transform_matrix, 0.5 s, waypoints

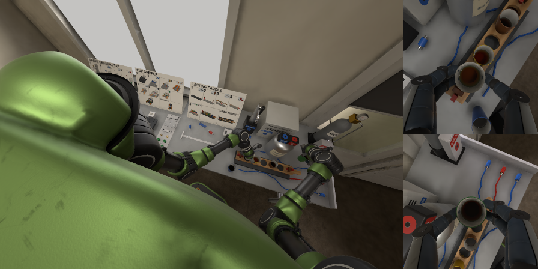R 633 -333 223, 33 -29 -90, -67 -74 -1, 40, tips 0 -28 145, 12 29 146, -12 28 146. L 497 -69 128, 32 -30 -90, -67 -74 0, 41, tips 0 29 145, 12 -29 146, -12 -29 146. Base. Camera 86 35 990, 37 26 -89, 57 -82 0
right matrix: 0.665 -0.671 0.328 0.633 -0.605 -0.741 -0.290 -0.333 0.438 -0.006 -0.899 0.223; gripper: 0.040; thumb: 0.000 -0.028 0.145; index: 0.012 0.029 0.146; middle: -0.012 0.028 0.146
left matrix: 0.665 -0.673 0.324 0.497 -0.604 -0.740 -0.296 -0.069 0.439 0.001 -0.898 0.128; gripper: 0.041; thumb: 0.000 0.029 0.145; index: 0.012 -0.029 0.146; middle: -0.012 -0.029 0.146
base: 0.000 0.000 0.000

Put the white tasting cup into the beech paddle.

right matrix: 0.665 -0.671 0.328 0.633 -0.606 -0.741 -0.289 -0.332 0.437 -0.006 -0.899 0.224; gripper: 0.025; thumb: 0.000 -0.019 0.143; index: 0.012 0.022 0.145; middle: -0.012 0.021 0.145
left matrix: 0.665 -0.673 0.324 0.497 -0.604 -0.740 -0.296 -0.069 0.439 0.001 -0.899 0.090; gripper: 0.026; thumb: 0.000 0.020 0.144; index: 0.012 -0.022 0.145; middle: -0.012 -0.022 0.145
